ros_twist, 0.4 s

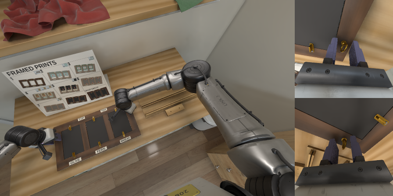R 454 15 867, 0 0 -100, 75 66 0, 30. L 432 436 864, 0 0 -100, -15 99 0, 30. Base. Head -20 66. Camera 216 -20 1521, 38 -14 -91, -34 -94 0

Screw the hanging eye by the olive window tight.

right_twist: {linear: {x: 0.001, y: -0.001, z: 0.002}, angular: {x: 0.00, y: -0.01, z: 2.11}}
right_gripper: {position: 0.030}
left_twist: {linear: {x: 0.000, y: -0.001, z: 0.000}, angular: {x: 0.00, y: 0.02, z: 2.11}}
left_gripper: {position: 0.030}
cmd_vel: {linear: {x: 0.000, y: 0.000}, angular: {z: 0.000}}
head: {pan: 0.00, tilt: 0.00}
